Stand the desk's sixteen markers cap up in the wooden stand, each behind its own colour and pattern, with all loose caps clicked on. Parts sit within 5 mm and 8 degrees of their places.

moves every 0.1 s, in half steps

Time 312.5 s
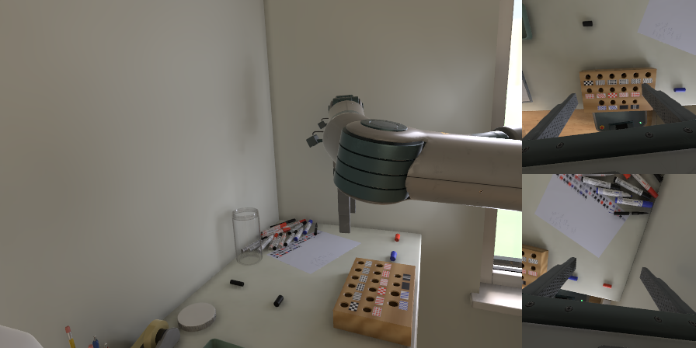C512 R576574542500600500536500593128e580541466 L549576439500600500536500593128e539522356

R502498499 L502498499
R502496499 L502496499
R502490499e500494503 L502490499e500496503
R503480500e500484503 L502482499e500486503
R503470500e500472503 L503470500e500474503
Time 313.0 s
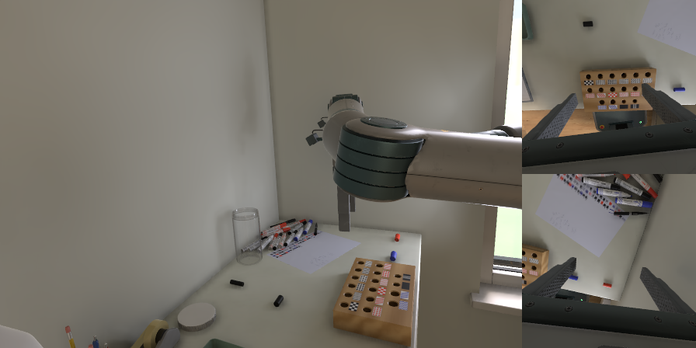C512 R576572542500600500536500593128e580540466 L549575439500600500536500593128e539521356

R503460500e500462503 L504460499e500464503
R503450498e500454503 L504448499e500454503
R502438499e500444503 L502438499e500446503
R502428499e500436503 L502430499e500438503
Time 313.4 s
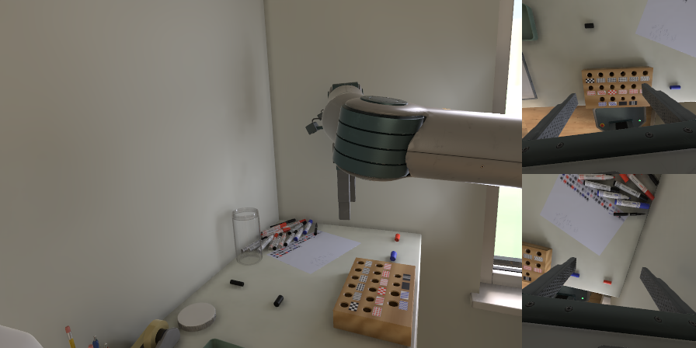C512 R576564542500600500536500593128e580534466 L549567439500600500536500593128e539514356

R502426499e501434504 L502428499e500436503
R503428500e501434504 L503428500e500436503
R504432499e500436503 L503430500e500438503
R503434500e500438503 L503434500e500440503
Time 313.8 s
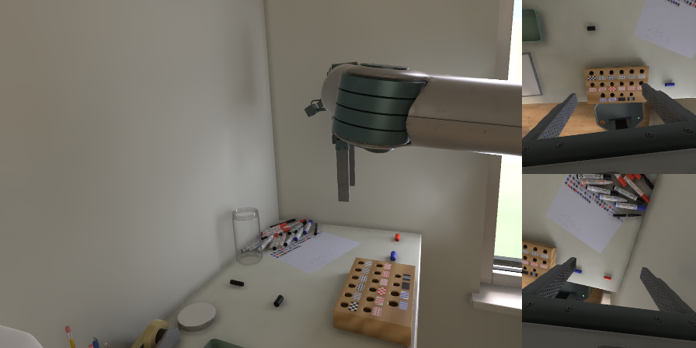C512 R576553542500600500536500593128e580523466 L549556439500600500536500593128e539504356

R502436499e500438503 L502436499e500440503
R502436499e500440503 L502436499e500440503
R502436499e500438503 L502436499e498440501
R503436498e500438503 L502434499e500440503
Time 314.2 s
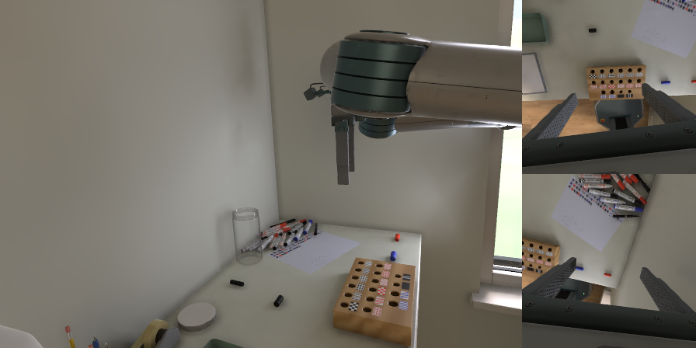C512 R576544542500600500536500593128e580513466 L549546439500600500536500593128e539494356

R504434499e500438503 L504434499e500440503
R504434499e500438503 L504434499e500440503
R503432500e500438503 L504434499e500440503
R502436499e500440503 L502438499e500440503
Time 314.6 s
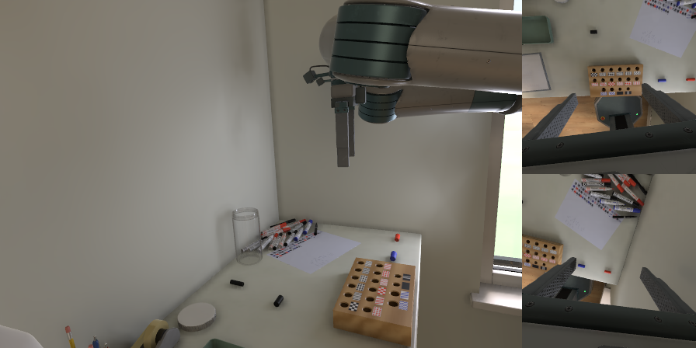C512 R576534542500600500536500593128e580503466 L549536439500600500536500593128e539484356

R502436499e500440503 L502438499e500440503
R502438499e500440503 L502436499e500440503
R502436499e500438503 L502436499e500440503
R503436500e500438503 L503436500e500442503
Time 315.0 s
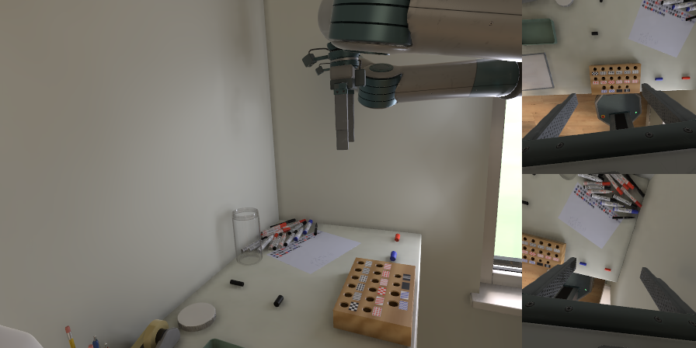C512 R576524542500600500536500593128e580494466 L549527439500600500536500593128e539474356

R503436500e500440503 L503438500e500442503
R504436499e500440503 L503436500e500442503
R504438499e500440503 L502438499e500442503
R503438498e500440503 L503438498e500442503
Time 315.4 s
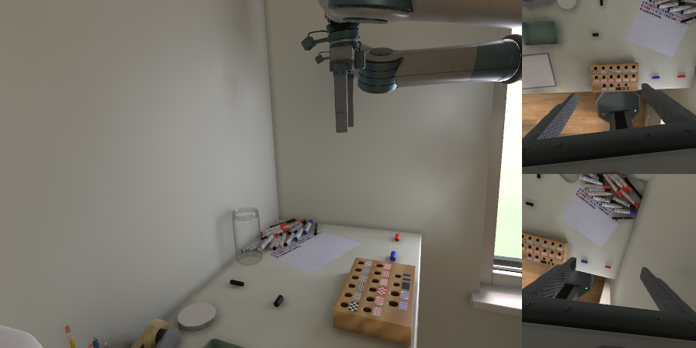C512 R576515543500600500536500593128e580484466 L549517439500600500536500593128e539465356

R502438499e500440503 L503436498e500442503
R502436499e500440503 L503436498e500442503
R502436499e500440503 L502436499e500442503
R503438500e500442503 L503438500e500444503
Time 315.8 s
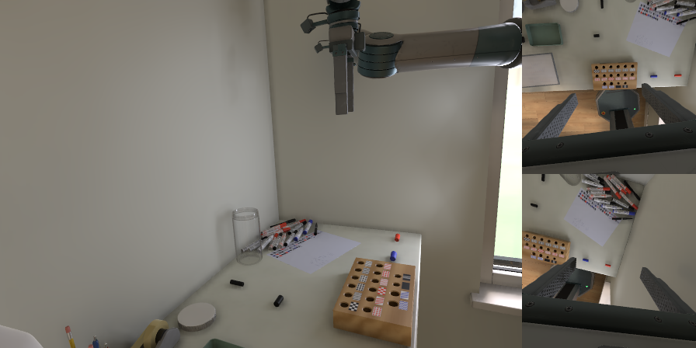C512 R576505542500600500536500593128e580475466 L549508439500600500536500593128e539455356

R503442500e500444503 L503442500e500446503
R503450500e501450502 L503450500e500452503
R504460499e500458500 L503460500e498460501
R503472498 L502472499e498472501
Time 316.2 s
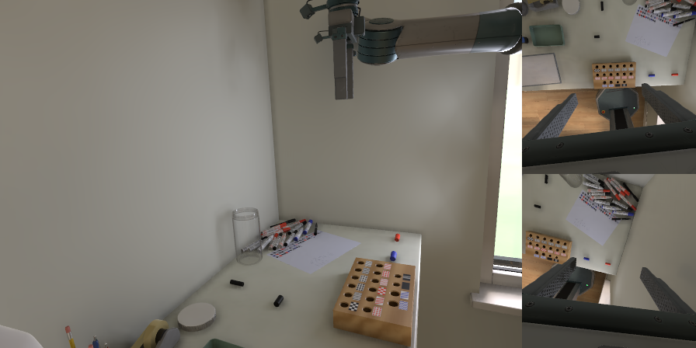C512 R576498543500600500536500593128e580466466 L549501439500600500536500593128e539447356

R503482498 L503482498
hold
hold
hold
hold
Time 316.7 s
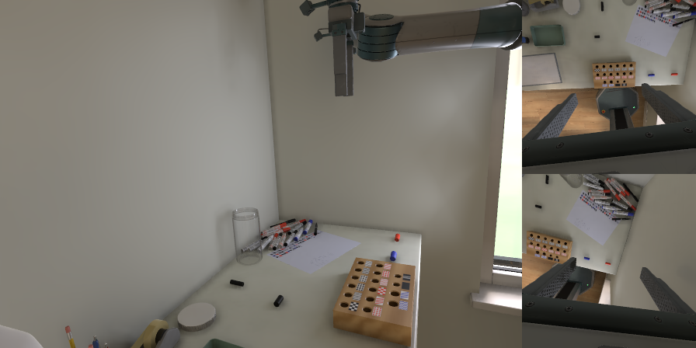C512 R576496542500600500536500593128e580464465 L549499439500600500536500593128e539445356

B504499503
B511497509
B521494516
B530492522
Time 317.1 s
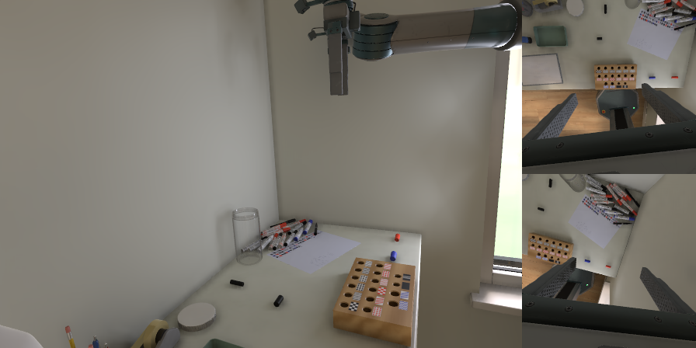C512 R568496542500600500533500594128e575464466 L544499438500600500533500594128e536445355

B537490527
B542489531
B546489534
B548489536
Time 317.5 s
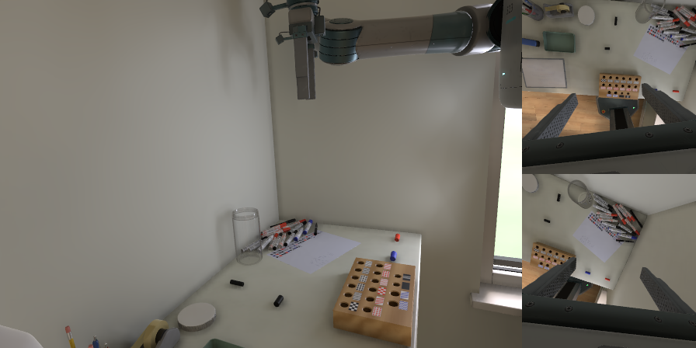C512 R538497542500600500525500597128e556464466 L525499437500600500525500597128e526445353

B548489537
B545489535
L504498498 B542489532
B536490527
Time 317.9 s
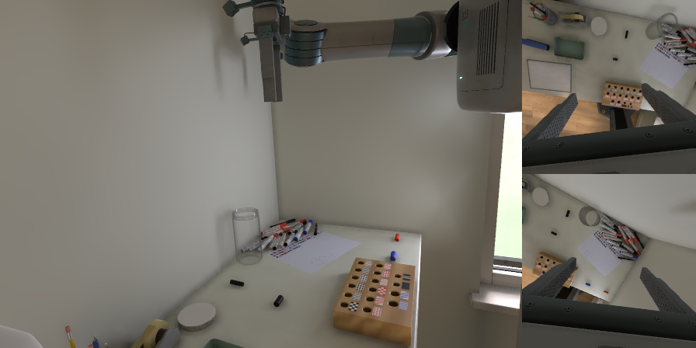C512 R509496538500600500515500599128e533464464 L506499431500600500515500599128e515445348

B530492522
B521495516
B512497510
hold
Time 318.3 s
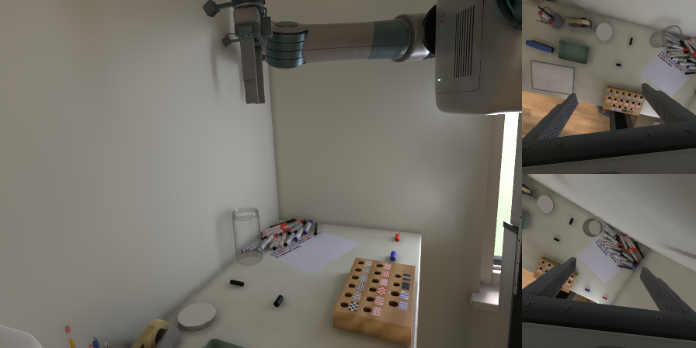C512 R497497535501600500511500599128e522464462 L498500429500600500511500599128e510445346

hold
hold
R501500502
hold
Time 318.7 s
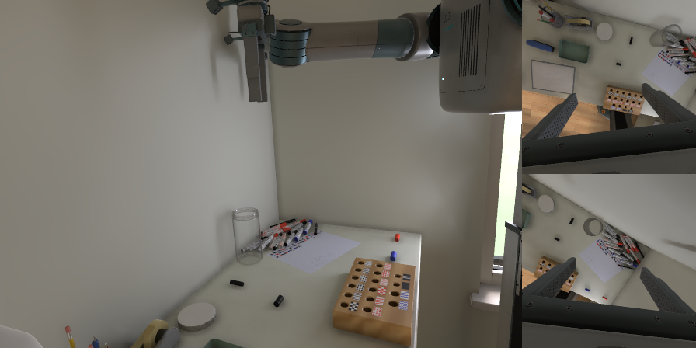C512 R498496535500600500511500599128e522464462 L499499429500600500511500599128e510445345

hold
hold
hold
hold
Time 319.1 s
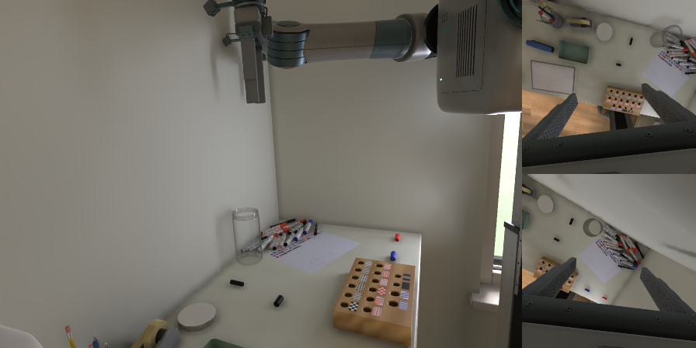C512 R497497535500600500511500599128e522464462 L498499429500600500511500599128e510445346

hold
hold
hold
R508520508501508502460e501502493 L505518496500504500460
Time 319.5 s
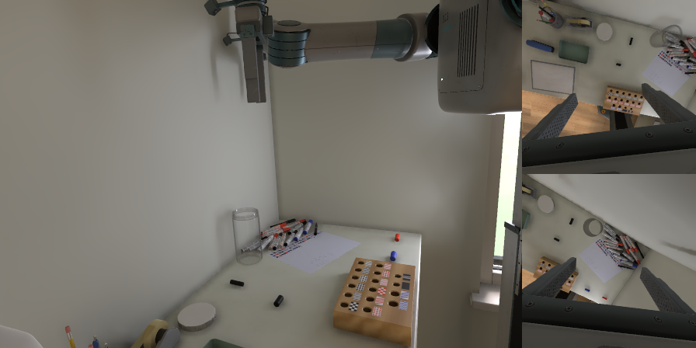C512 R497496535500600500511500599128e522464462 L499499429500600500511500599128e510445346

R518546516503518503460e503510488 L511540491500508500460
R530590529506532504460e505536485 L521576482500514500460
R541624541509546505460 L527606477500520500460
R550654551509556505460 L532630473500524500462
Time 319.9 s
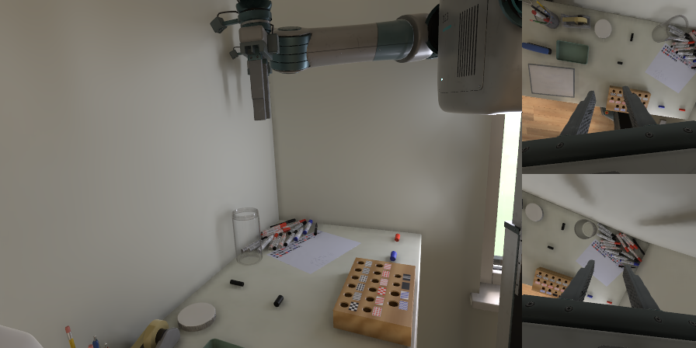C512 R501510540498600503528498596046e522468460 L501511426500600500519500598045e509450343

R552666556509560507500 L531644471500526500500
R554670560511562506500 L533646471500526500500
R556672561511564506500e524624510 L535648470500528500500
R558672560511564506500e529626512 L537648469500528500500
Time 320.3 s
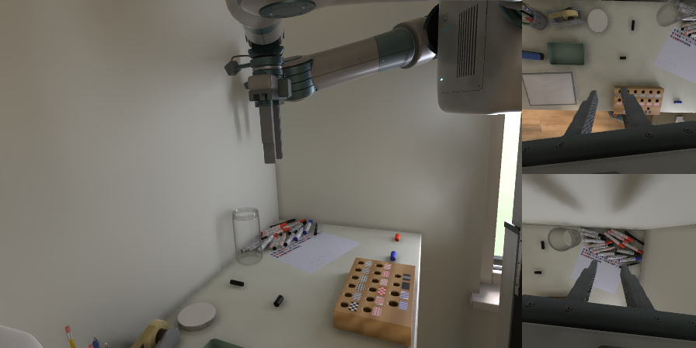C512 R509537549497600509558494581047e524485461 L506534422500600500532500595045e510465338

R557672558512564508500e532618515 L534648468500528500500
R557672558512562508500e534608514 L535648470500528500500
R555672559512562508500 L534648468500528500500
R557670558511562506500 L535646470501528502500e522584475
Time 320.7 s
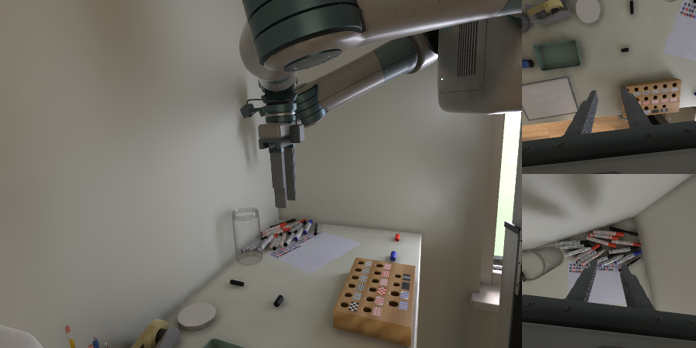C512 R517564558498599516582493557047e529503463 L511557417501600500546500589045e512479333

R555662557511560506500 L533640471501526502500e522576480
R548638547509552507500 L528618475501522502500
R536606535507540506500 L522590480500516500500
R524564520504524505500 L514554487500510500500
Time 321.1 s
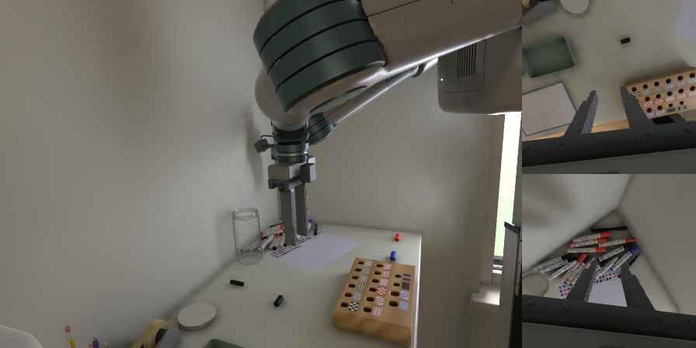C512 R524585565500598520594493532047e534515467 L515576413500600500556500583045e515490330

R513530510503512503500 L508528494
hold
hold
hold
hold
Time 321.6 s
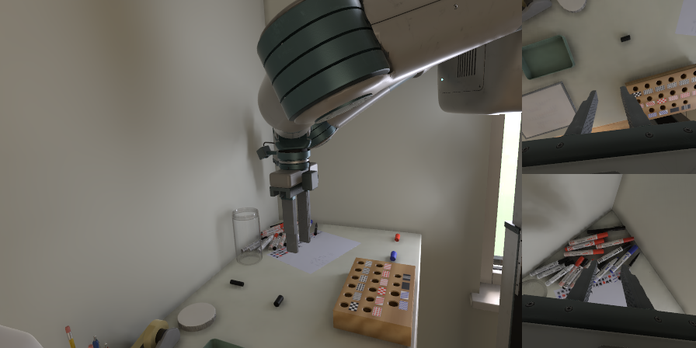C512 R525588566500598521595494529047e536517467 L515578413500600500557500582045e516492330

hold
hold
R503496501 L504496500
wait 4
Re508514503
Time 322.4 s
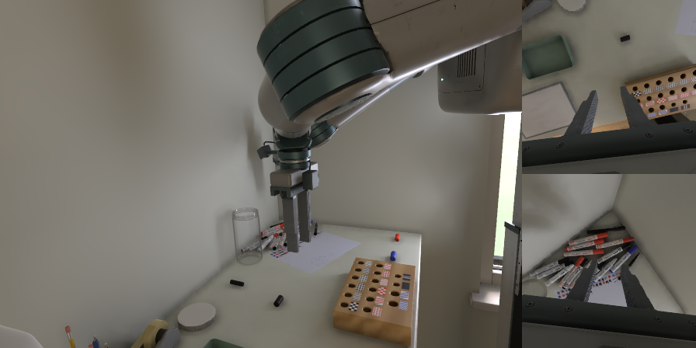C512 R525588566500598521595494529047e536517467 L515578413500600500557500582045e516492330

Re528544505
Re548574510
Re564592516
Re571596524 L503498501
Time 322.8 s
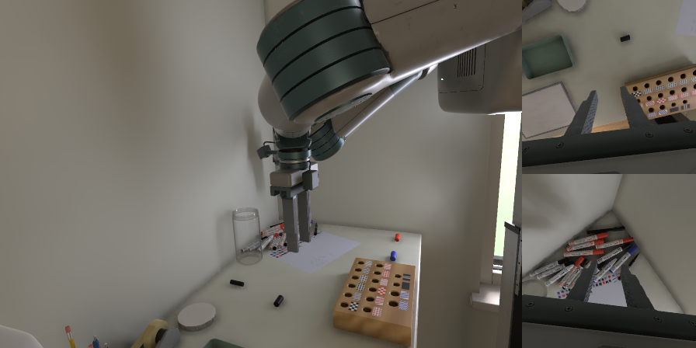C512 R525587566500598522595493529047e541525468 L515578413500600500557500582045e516492330

Re575594533
Re578592541
Re579586547
Re580580555
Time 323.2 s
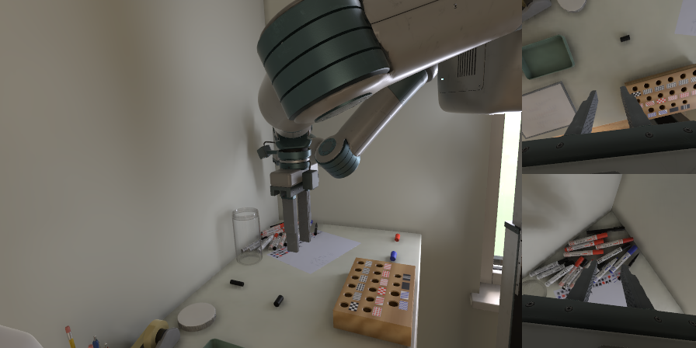C512 R525587566500598522595493529047e553540473 L515578413500600500557500582045e516492330

Re580574561
Re581566568
Re581560574
Re581552579
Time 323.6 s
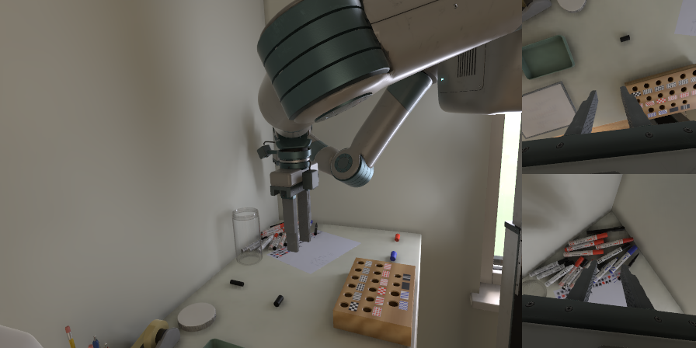C512 R525587566500598522595493529047e566551483 L515578413500600500557500582045e516492330

Re579544584
Re575536585
Re558524569
hold
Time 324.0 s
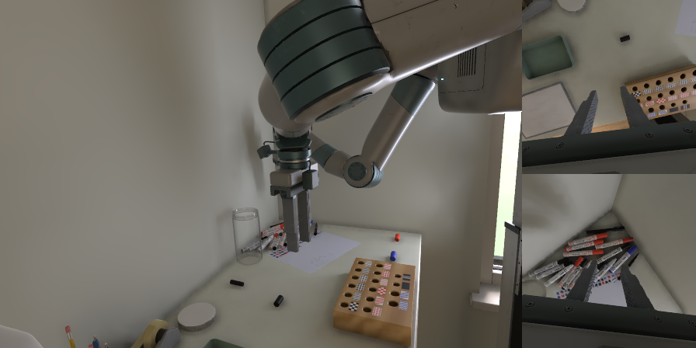C512 R525588566500598522595493529047e578558495 L515578413500600500557500582045e516492330

hold
hold
hold
hold
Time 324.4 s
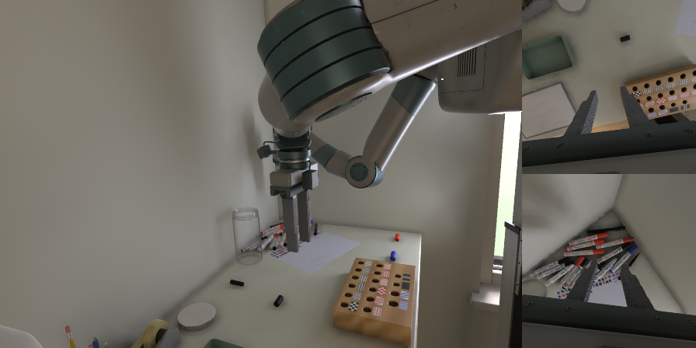C512 R525588566500598521595494529047e580558497 L515578413500600500557500582045e516492330

hold
R478510500497488508500
R452526499494474518500
R416548497489450531500
R396562490488428538500
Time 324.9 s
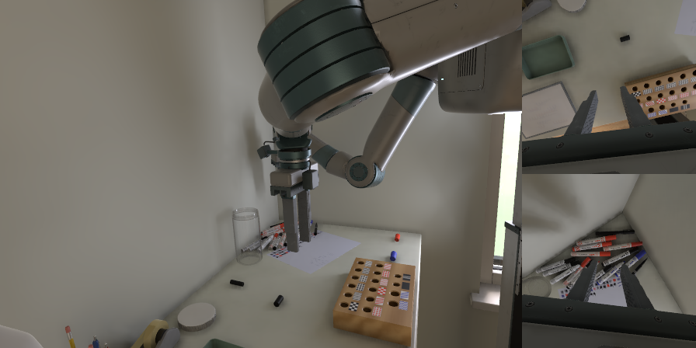C512 R519591566491598518592501539047e580558498 L515578413500600500557500582045e516492330

R406562477490402533500
R432554464499384522500
R463544448508368509500
R486540441517360504500
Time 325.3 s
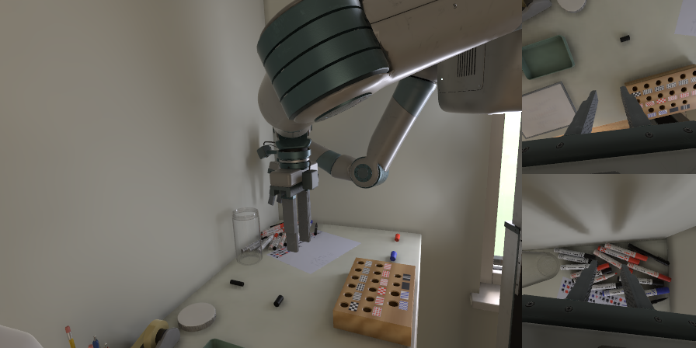C512 R507600562472596504556513582047e587560505 L515578413500600500557500582045e516492330

R499536435519356498500
R505536435521354498500
R507536434523354497500e541490572
R504540433521356498500e528486566
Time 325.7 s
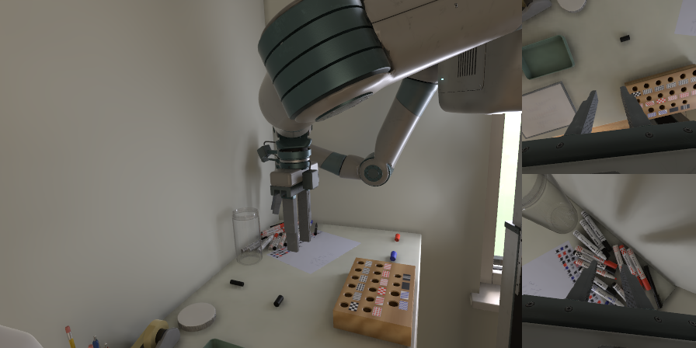C512 R506606552474596494483502599047e596560516 L515578413500600500557500582045e516492330

R489544429516370502500e510486550
R472552423510386509500e493486534
R446562414503408516500
R431566410495426519500
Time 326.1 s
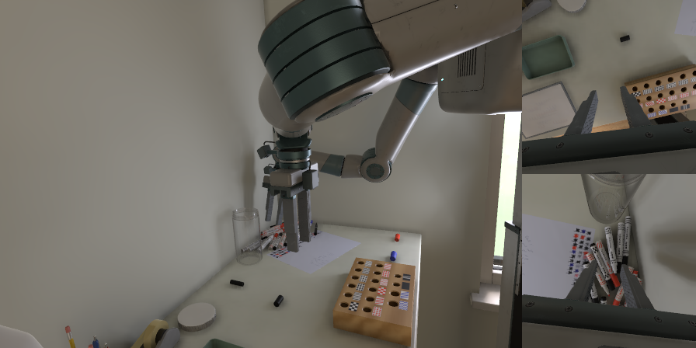C512 R502614541478597486427494568047e597558522 L515578413500600500557500582045e516492330

R433558420493446518500
R445544437492462517500
R466526460494478511500
R482510479497488508500
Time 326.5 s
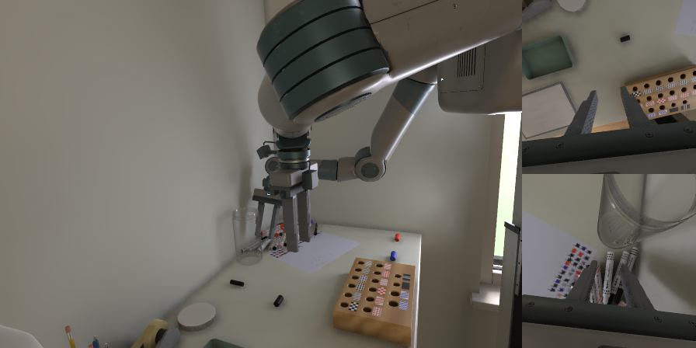C512 R493622530475594476413489548047e592557521 L515578413500600500557500582045e516492330

hold
hold
hold
hold
hold
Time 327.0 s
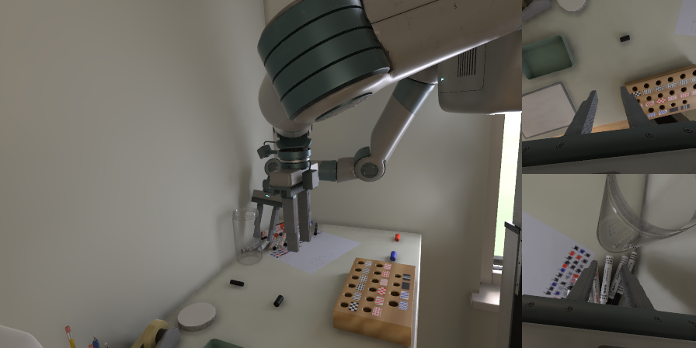C512 R492623529474593475412488546047e591557521 L515578413500600500557500582045e516492330

R498508496504502498473
R497518493507502497500
R493528490507502497500
R493534490507502497500
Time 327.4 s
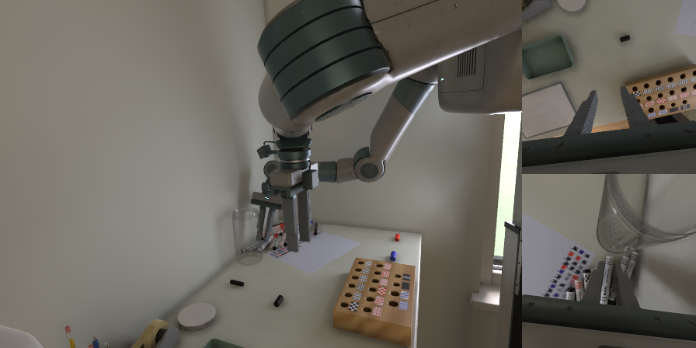C512 R491625529475594478412488546020e590557520 L515578413500600500557500582045e516492330

R492534491
R493534490
R494526492
R496520495
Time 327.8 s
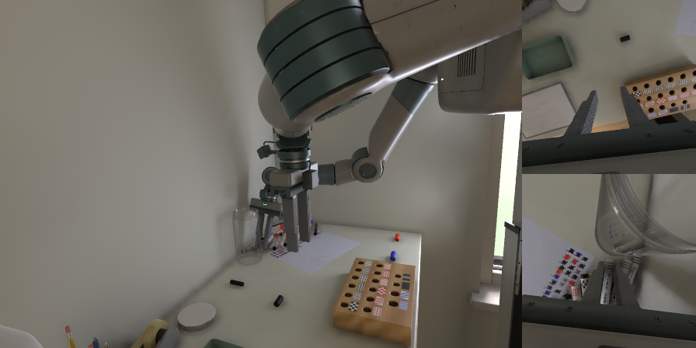C512 R490631527476595480412488547020e588557518 L515578413500600500557500582045e516492330

R498512496
hold
hold
hold
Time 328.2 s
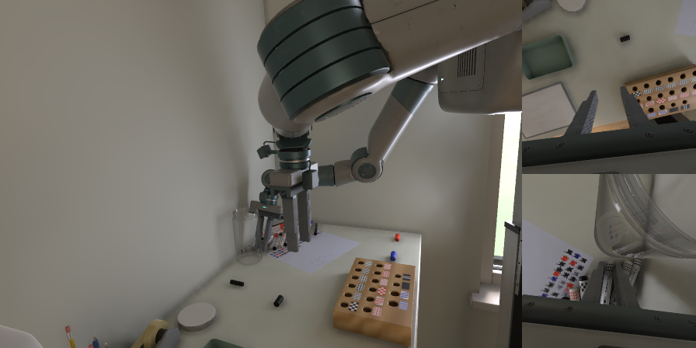C512 R490633527476595480412488547020e588557517 L515578413500600500557500582045e516492330

hold
R502498499500500500490 L502498499500500500487
hold
hold
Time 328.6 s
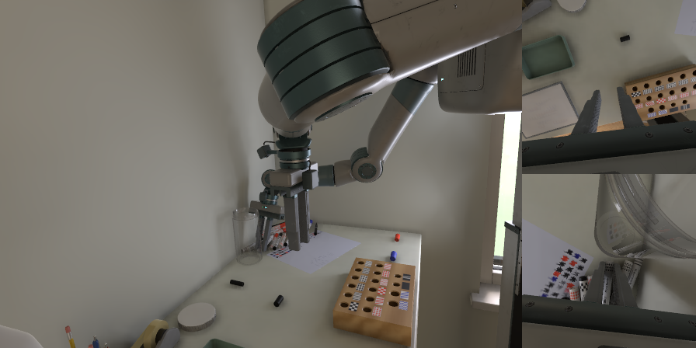C512 R490633527476595480412488547015e587557517 L515578413500600500557500582032e516492330

hold
R506490504 L502500510504500500500
R511478511 L504504531510498502500
R519456520497506499500 L509510568520494507500
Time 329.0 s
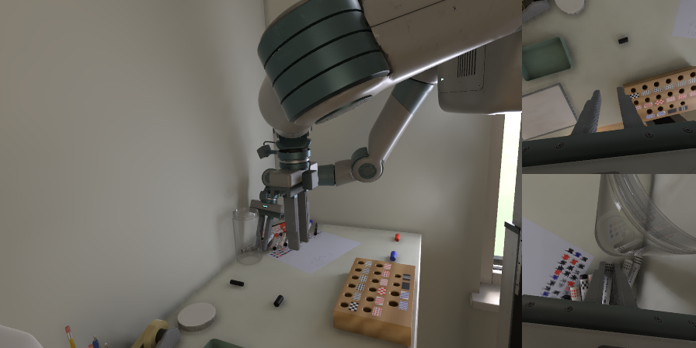C512 R490631528476595480412488547015e588557518 L515578415500600502557498582032e516492330

R528432529492516497500e515500515 L512518610531490511500
R534412529481538491500e515502509 L515522642540488513500
R535402522466568482500e506504493 L515524663546486515500
R535408511454596474500e496508476 L516524671550484516500
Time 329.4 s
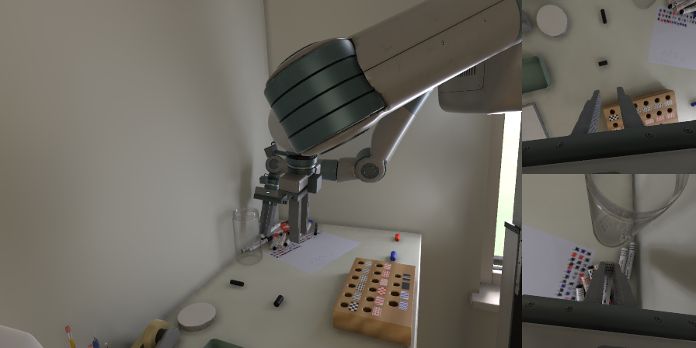C512 R495619532475594475425498566015e592557519 L517582436492597521552485584032e517501337

R535424500445614469500e491512458 L516524676551484517500
R533448497440624467500e489516444 L516524676553484517500
R533472495438628468500e491516432 L515522674553484517500
R531492496438630466500e491518423 L515520674553484517500
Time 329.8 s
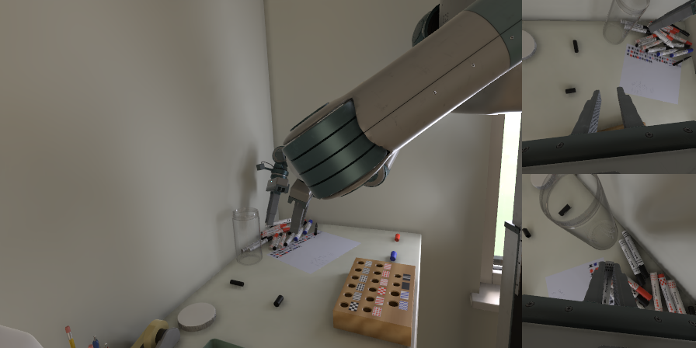C512 R500611532470588463482532593015e591560512 L519586464482587545547467582032e522516348

R529502496438632466500e491516417 L515518674553484517500
R528508499438632466500e488514411 L517518673551484517500
R529508501438632466500e486510406 L516518671551484517500
R528508503438630468500e483506403 L512520660548486516500
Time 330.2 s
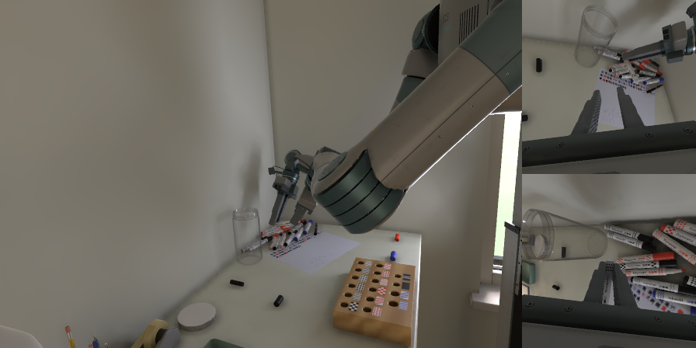C512 R504612532457581460550558565015e590563498 L521589491471571564543450575032e533533361

R528508503438628468500e477500401 L505524646541488515500
R526508504446612471500e475496411 L495530622531490511500
R520508502458590477500 L485538598
R516506502471560484500 L477544579
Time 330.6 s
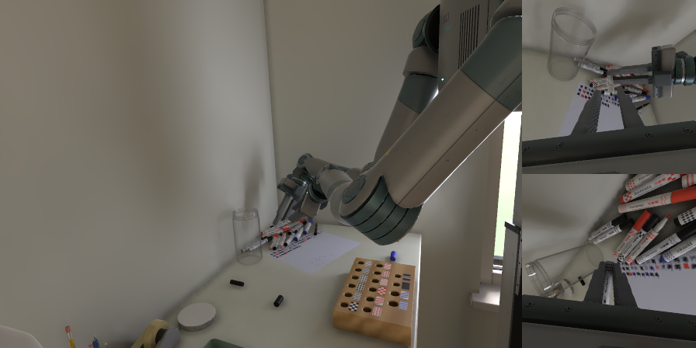C512 R507613533447578466581559508015e587563484 L520594510464558573543441568032e545545375

L472546566
R504500500494514496500 L474544557
L479534544
L487522530
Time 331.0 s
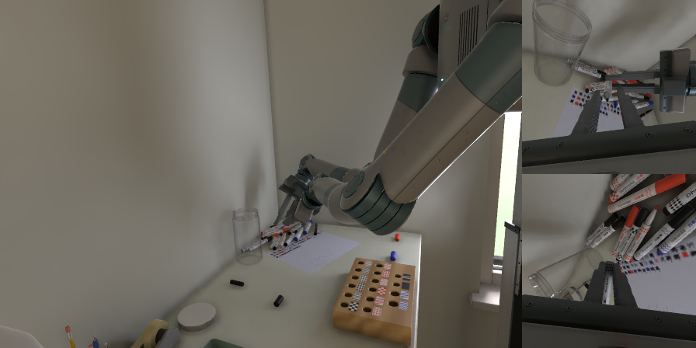C512 R508614533446578468582556497015e586562481 L516601519464558573543441568032e549546385

Le499492524
L498502505
hold
hold
hold
